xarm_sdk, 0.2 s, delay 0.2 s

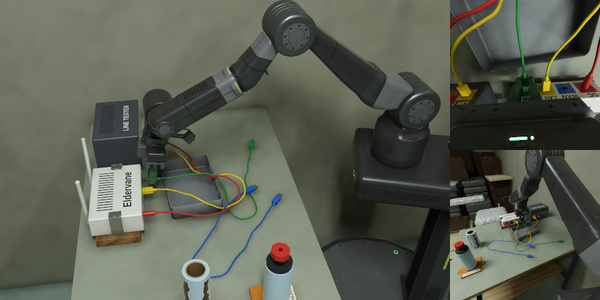R 726 219 58, 16 6 -99, -33 94 0, 14. Base. Camera 345 1195 939, 14 -78 -61, -98 -18 0
arm.set_servo_cartesian([725.8, 219.3, 57.6, 179.9, 9.6, -160.5])
arm.set_gripper_position(107)
base.move(0.0, 0.0, 0.0)

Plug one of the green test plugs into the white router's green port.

arm.set_servo_cartesian([735.6, 222.5, 57.6, 179.9, 9.6, -160.5])
arm.set_gripper_position(0)
